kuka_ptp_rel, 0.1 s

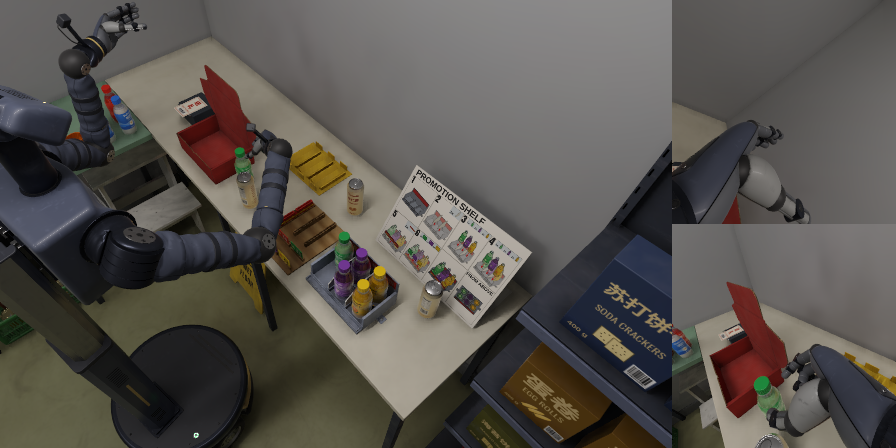R joints 50 13 -45 68 74 -54 18, 628 53 207, -28 65 -70, 92 40 0, 30, tips 15 16 124, 15 78 126, 6 44 74, -10 40 66, -22 40 59. L joints 41 24 9 134 8 -85 103, 547 331 606, 92 -40 5, -40 -92 -1, 96, tips 15 12 123, 21 -106 124, 4 -106 125, -13 -107 122, -28 -104 102. Torso joints 821. Base. Camera -70 -867 1272, 47 38 -80, 62 -78 -1

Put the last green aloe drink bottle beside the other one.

R: PTP_REL {A1 1.35, A2 -2.85, A3 0.10, A4 -4.79, A5 1.12, A6 -0.27, A7 -3.46}
R: GRIP(29.2)
L: PTP_REL {A1 0.06, A2 -0.01, A3 -0.06, A4 0.03, A5 -0.05, A6 -0.07, A7 0.01}
